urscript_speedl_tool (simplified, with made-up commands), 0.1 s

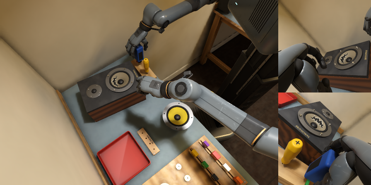R -65 746 673, 0 100 0, -86 0 -50, 65, tips 17 6 124, 27 87 125, 6 87 125, -16 88 121. L -29 649 366, -31 94 16, 85 35 -40, 11, tips 18 -27 108, 26 -65 109, 6 -44 74, -13 -41 67. Base. Camera 928, -7 87 48, 100 9 0

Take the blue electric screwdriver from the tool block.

right: speedl(in_tool([0.000, 0.000, 0.000, 0.00, 0.00, 0.00]), a=5)
right: rq_move(91)
right: set_thumb([-0.001, 0.035, 0.000])
right: set_index([-0.003, -0.026, 0.001])
right: set_middle([0.000, -0.028, 0.000])
right: set_ring([0.002, -0.022, 0.000])
left: speedl(in_tool([0.000, 0.000, 0.000, 0.00, 0.00, 0.00]), a=5)
left: rq_move(226)
left: set_thumb([0.000, 0.000, 0.000])
left: set_index([0.000, 0.000, 0.000])
left: set_middle([0.000, 0.000, 0.000])
left: set_ring([0.000, 0.000, 0.000])
set_base([0.000, 0.000, 0.00])
